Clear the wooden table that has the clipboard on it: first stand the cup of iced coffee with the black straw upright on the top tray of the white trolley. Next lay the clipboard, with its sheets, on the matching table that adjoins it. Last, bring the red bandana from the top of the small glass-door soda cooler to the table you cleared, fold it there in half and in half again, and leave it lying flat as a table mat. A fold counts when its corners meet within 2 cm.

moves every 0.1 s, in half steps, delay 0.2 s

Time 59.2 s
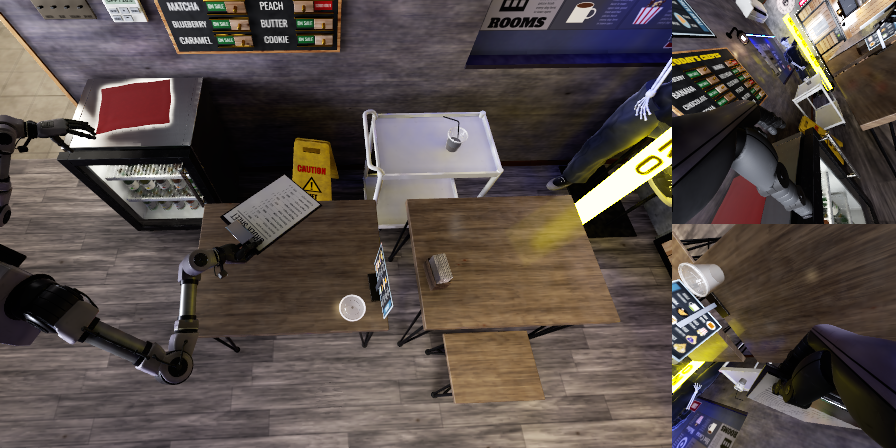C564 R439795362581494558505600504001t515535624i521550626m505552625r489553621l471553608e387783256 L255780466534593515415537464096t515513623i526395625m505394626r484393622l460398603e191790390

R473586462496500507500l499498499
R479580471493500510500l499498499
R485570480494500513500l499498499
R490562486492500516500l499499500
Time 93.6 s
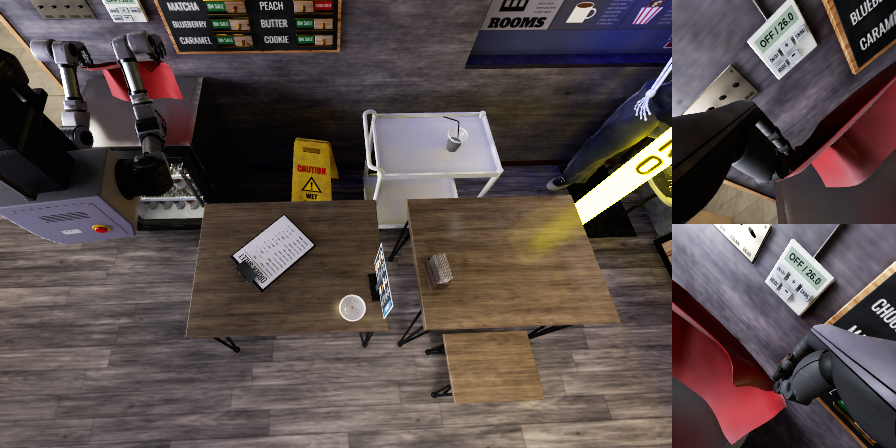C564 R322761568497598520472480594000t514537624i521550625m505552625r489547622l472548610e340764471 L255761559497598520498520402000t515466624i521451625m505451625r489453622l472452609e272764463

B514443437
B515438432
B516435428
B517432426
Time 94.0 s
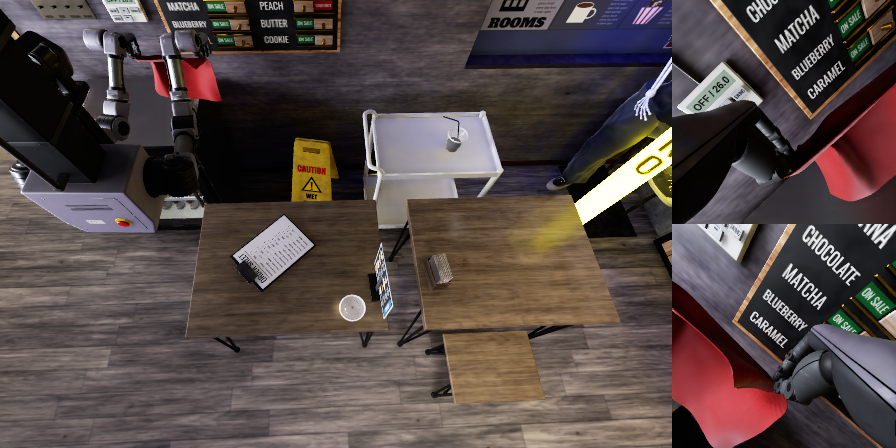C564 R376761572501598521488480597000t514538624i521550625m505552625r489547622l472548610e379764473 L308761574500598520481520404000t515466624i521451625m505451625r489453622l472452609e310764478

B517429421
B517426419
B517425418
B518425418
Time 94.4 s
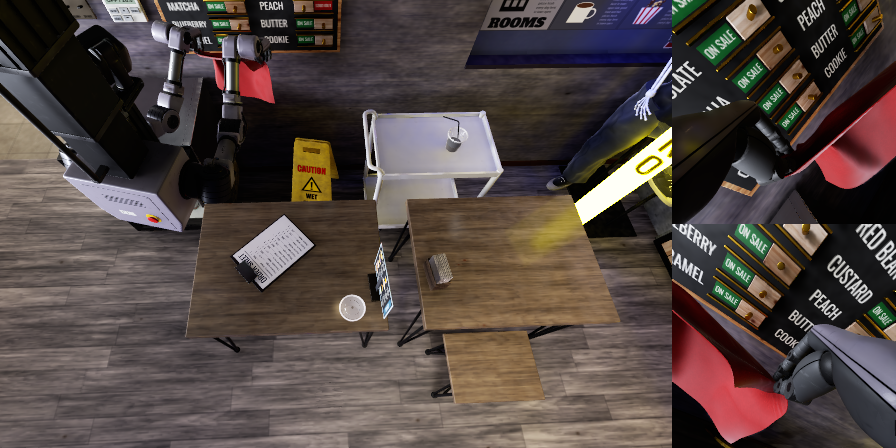C564 R443761564505598520509480597000t514538624i521550625m505552625r489547622l472548610e425764467 L377760581504598520461520410000t515466624i521451625m505451625r489453622l472452609e359764486

B518426419
B517427420
B516430423
B516433426
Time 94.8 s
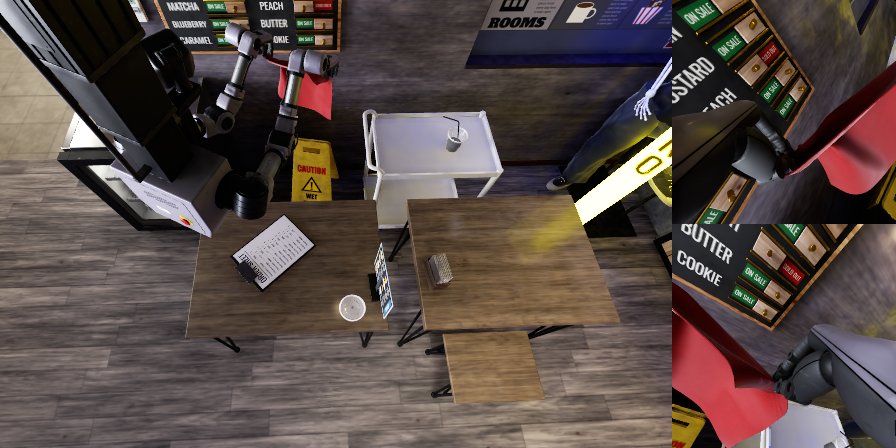C564 R512761539510598518531480593000t514538624i521550625m505552625r489547622l472548610e472764449 L452761571509598518442520421000t515466624i521451625m505451625r489453622l472452609e412764483

B516437430
B515442435
B513448442
L494502501 B512453448
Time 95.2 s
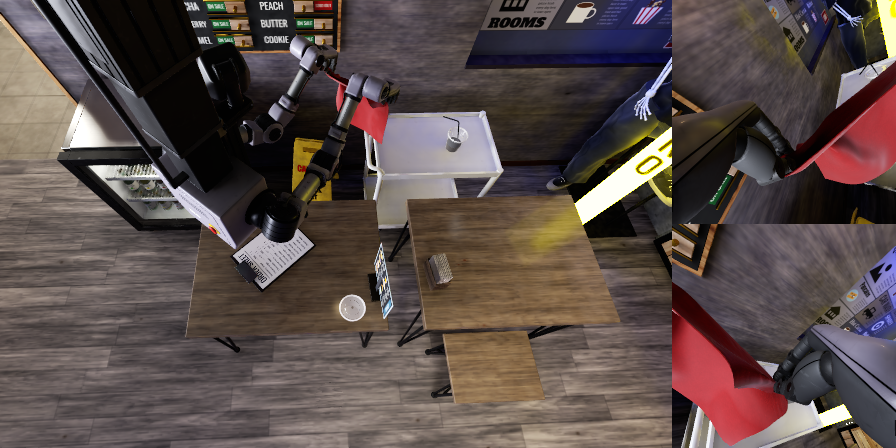C564 R568761504513598516550480584000t514538624i521550625m505552625r489547622l472548610e509764425 L516761547513598516426520435000t515466624i521451625m505451625r489453622l472452609e457764470

B511458455
B510465462
B508472469
B506480477
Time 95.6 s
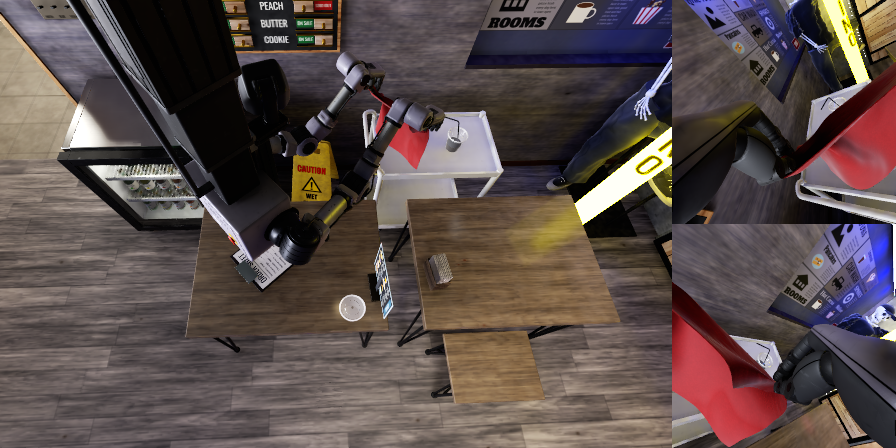C564 R601761473515598514561480576000t514538624i521550625m505552625r489547622l472548610e530764404 L556761523515598514418520446000t515466624i521451625m505451625r489453622l472452609e484764456

B504487486
B502495493
B504500495
B509503491
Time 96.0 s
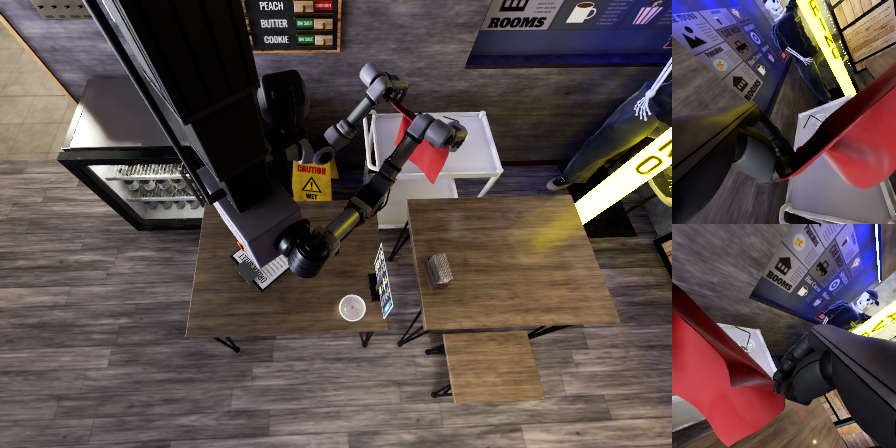C564 R614761458516598513566480572000t514538624i521550625m505552625r489547622l472548610e537764397 L571761511516598513415520451000t515466624i521451625m505451625r489453622l472452609e494764451

B518505483
B526507474
B535509466
B542511459
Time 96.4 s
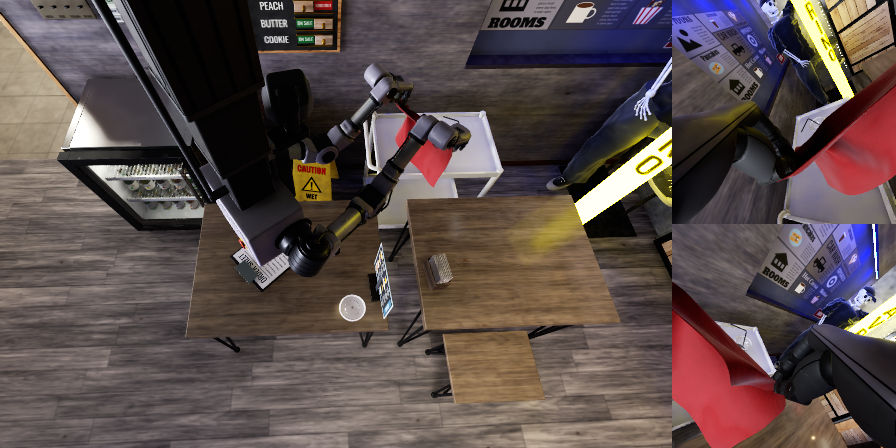C564 R619761457517598512568480570000t514538624i521550625m505552625r489547622l472548610e542764398 L578761511516598513413520454000t515466624i521451625m505451625r489453622l472452609e501764454

B549512452
B554513447
B559514442
B564515437
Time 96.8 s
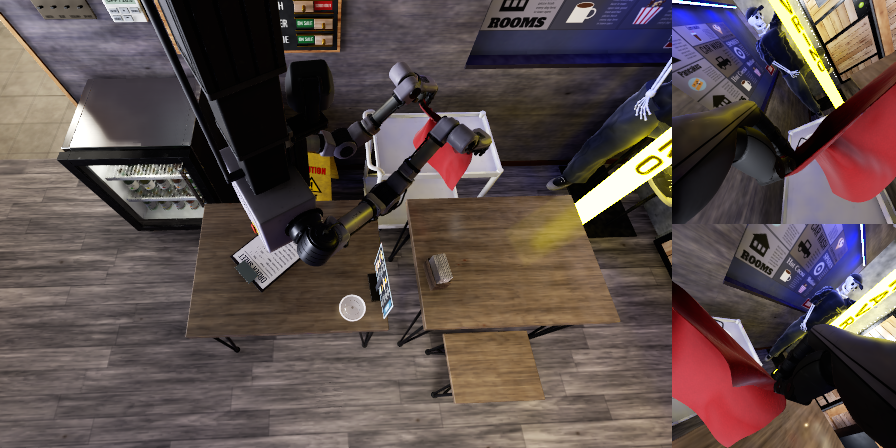C564 R640761450518598510576480561000t514538624i521550625m505552625r489547622l472548610e557764401 L606761509517598511408520465000t515466624i521451625m505451625r489453622l472452609e524764462

B568516432
B572516429
B572516429
B574516427
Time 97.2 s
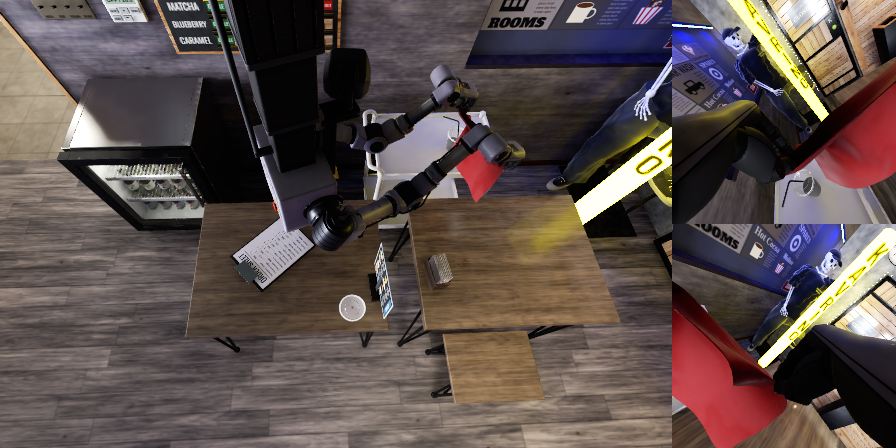C564 R673761432520598506587479544000t513538624i521550625m505552625r489547622l472548610e579764401 L652760496519598507403520485000t515466624i521451625m505452625r489453622l472452609e558764467

B574517427
B573517428
B571516431
B568516433
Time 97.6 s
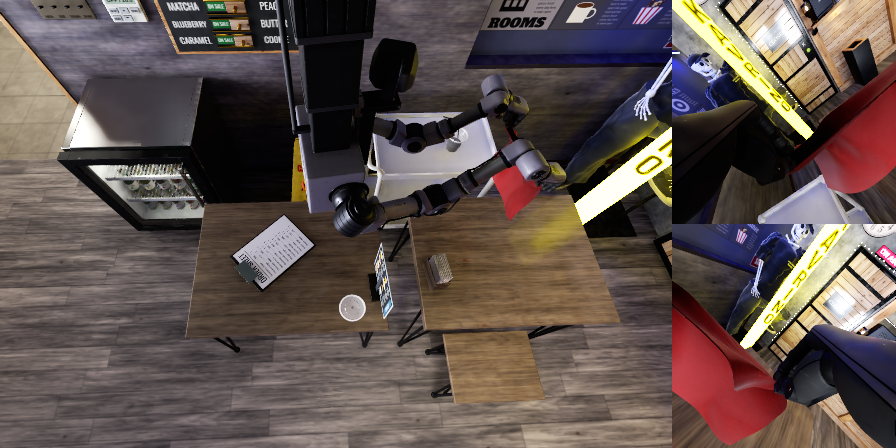C564 R698761410521598503594480527000t513538624i521550625m505552625r489547622l472548610e603764396 L689761478520598503402520503000t515466624i521451625m505452625r489453622l472452609e596764465

B564515438
B560514441
B554513447
B547512452
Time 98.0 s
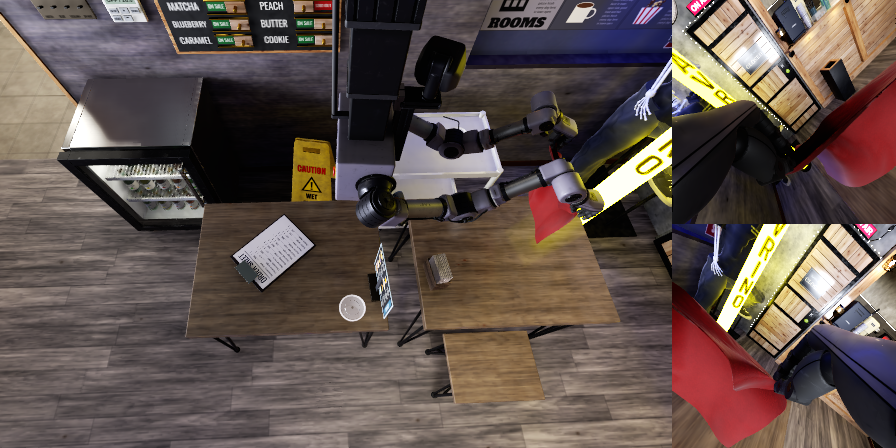C564 R720761384521598499597480509000t513538624i521550625m505552625r489547622l472548610e624764388 L724761452520598499404520521000t515466624i521451625m505452625r489453622l472452609e629764457

B542511457
B534509466
B527507473
B519505481
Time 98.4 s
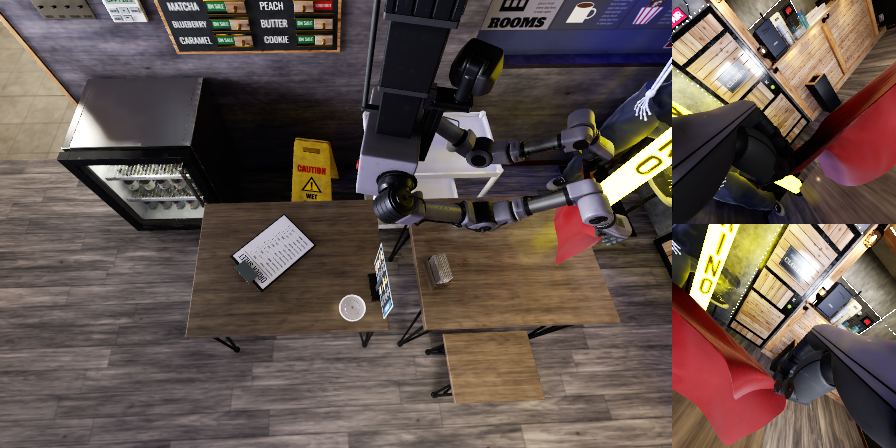C564 R732761363520598496598480496000t513538624i521550625m505552625r489547622l472548610e636764381 L745761429520598497408520534000t515466624i521451625m505452625r489453622l472452609e650764448

B511503489
hold
hold
hold
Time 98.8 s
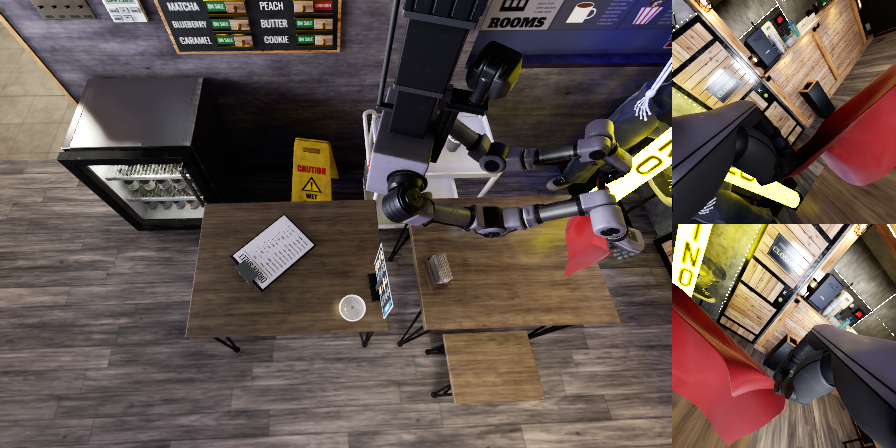C564 R735761355520598495598480491000t513538624i521550625m505552625r489547622l472548610e640764378 L752761420520598496410520538000t515465624i521451625m505452625r489453622l472452609e656764445

hold
hold
hold
hold
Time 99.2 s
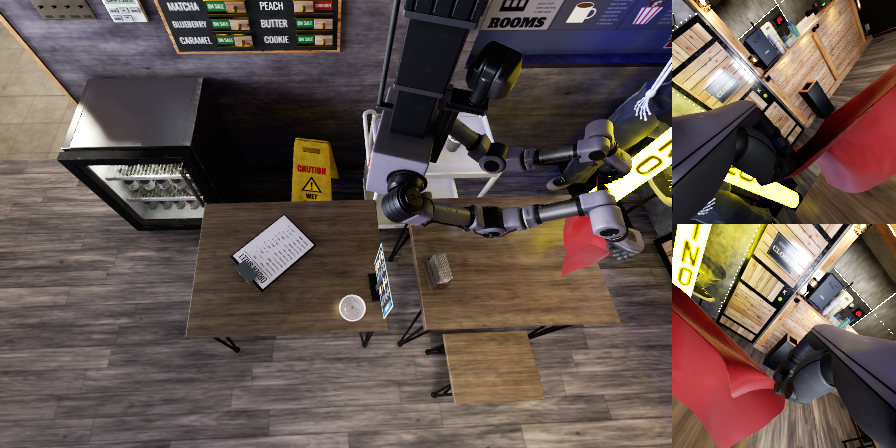C564 R735761355520598495598480491000t513538624i521550625m505552625r489547622l472548610e639764378 L751761421520598496410520538000t515466624i521451625m505452625r489453622l472452609e656764445

hold
hold
hold
hold
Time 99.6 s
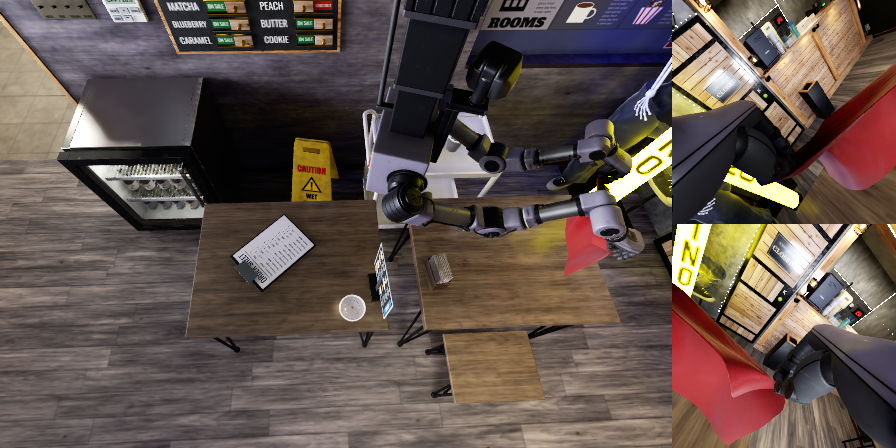C564 R735761355520598495598480491000t513538624i521550625m505552625r489547622l472548610e639764378 L751761421520598496410520538000t515465624i521451625m505452625r489453622l472452609e656764445

hold
hold
hold
hold
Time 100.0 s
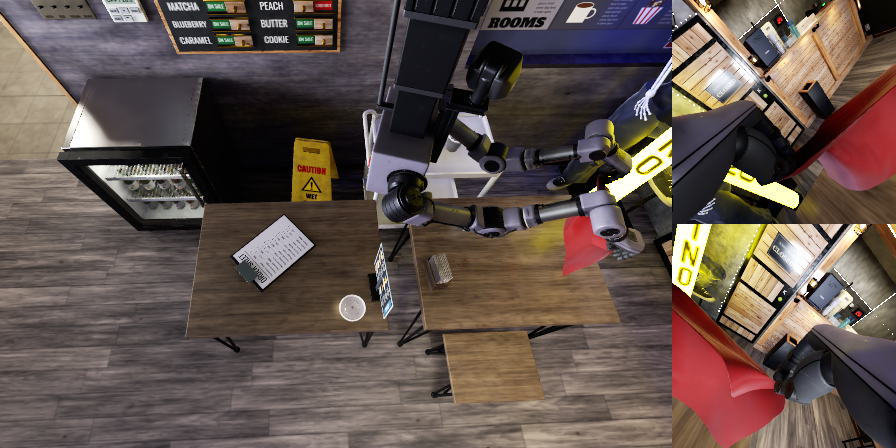C564 R735761355520598495598480491000t513538624i521550625m505552625r489547622l472548610e639764378 L751761421520598496410520538000t515466624i521451625m505452625r489453622l472452609e656764445

hold
hold
hold
hold
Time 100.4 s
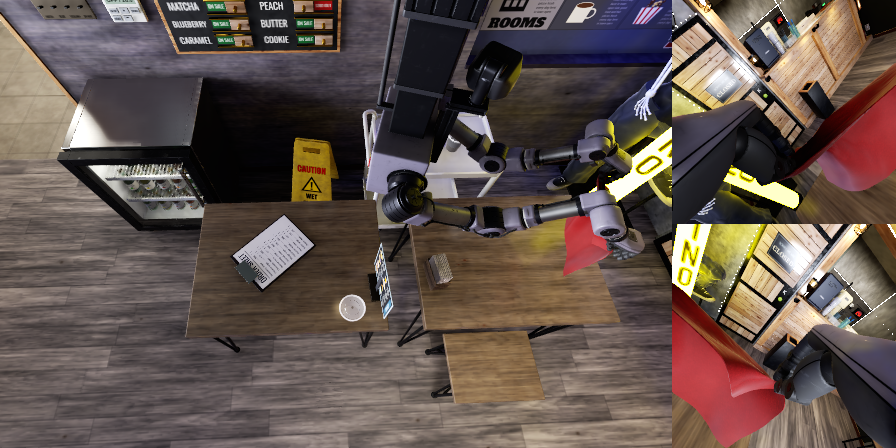C564 R735761355520598495598480491000t513538624i521550625m505552625r489547622l472548610e639764378 L751761421520598496410520538000t515465624i521451625m505452625r489453622l472452609e656764445

hold
hold
hold
hold
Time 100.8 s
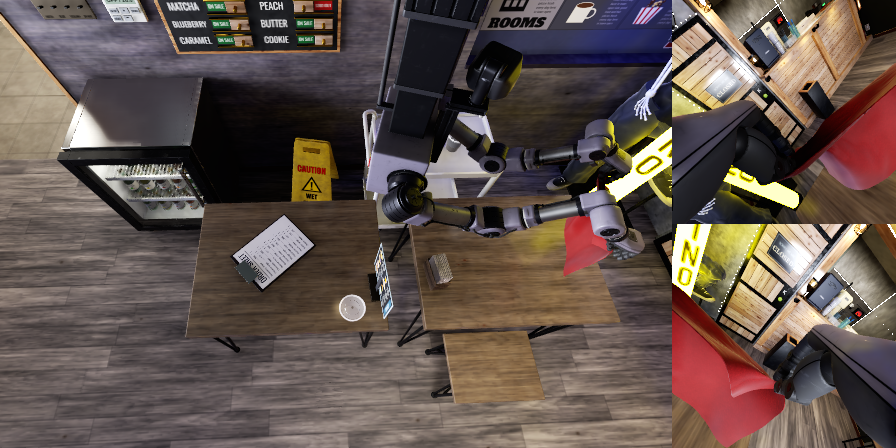C564 R735761355520598495598480491000t513538624i521550625m505552625r489547622l472548610e639764378 L751761421520598496410520538000t515466624i521451625m505452625r489453622l472452609e656764445

hold
hold
hold
hold
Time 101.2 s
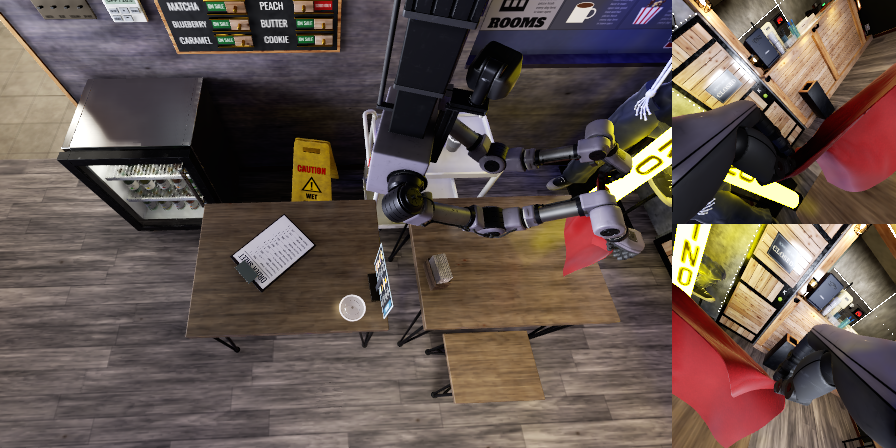C564 R735761355520598495598480491000t513538624i521550625m505552625r489547622l472548610e639764378 L751761421520598496410520538000t515466624i521451625m505452625r489453622l472452609e656764445

hold
hold
hold
hold
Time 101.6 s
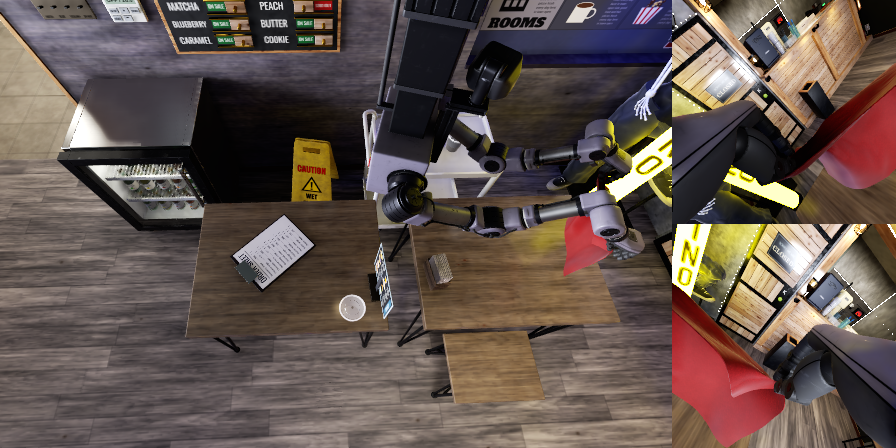C564 R735761355520598495598480491000t513538624i521550625m505552625r489547622l472548610e639764378 L751761421520598496410520538000t515466624i521451625m505452625r489453622l472452609e656764445

hold
hold
hold
hold
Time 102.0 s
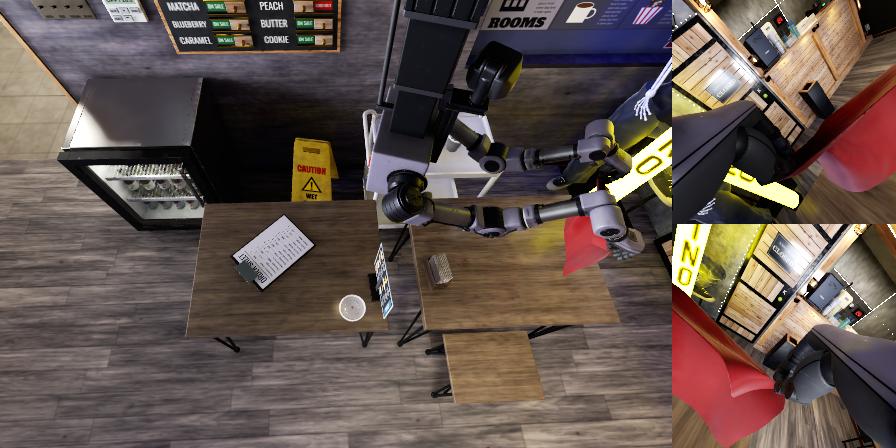C564 R735761355520598495598480491000t513538624i521550625m505552625r489547622l472548610e639764378 L751761421520598496410520538000t515466624i521451625m505452625r489453622l472452609e656764445

hold
hold
hold
hold
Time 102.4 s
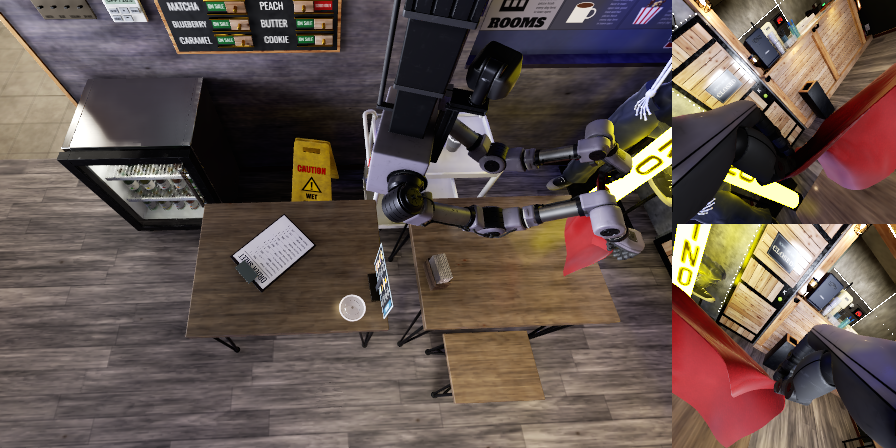C564 R735761355520598495598480491000t513538624i521550625m505552625r489547622l472548610e639764378 L751761421520598496410520538000t515465624i521451625m505452625r489453622l472452609e656764445

R509518494499500497500 L509518494499500497500
R519540486499500494500 L519540486499500494500
R529564479498500492500 L527566477498500492500
R535576473498500489500 L535576473496500488500
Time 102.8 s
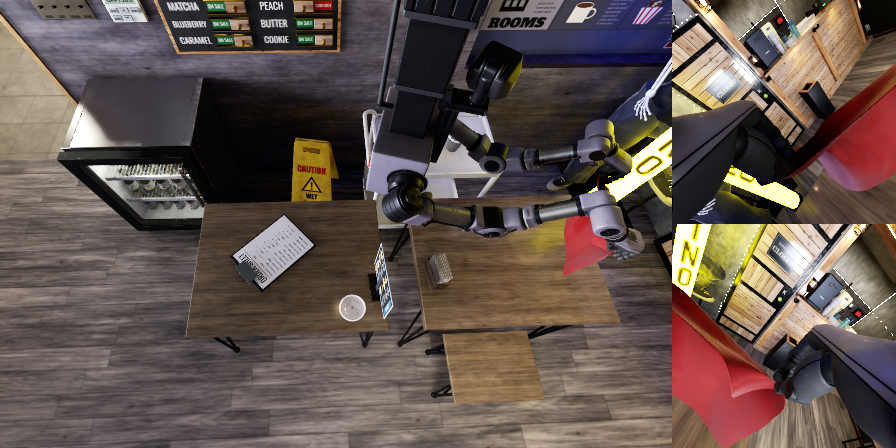C564 R736763354521598495597479491000t513538624i521550625m505552625r489547622l472548610e639766377 L753763420521598495410521538000t515465624i521451625m505452625r489453622l472452609e656766445

R540584469496500488500 L539584471496500488500
R539586471496500488500 L541584472496502488500
R535586473496500488500 L537586474497502486500
R527584477497500486500 L528584480497500486500
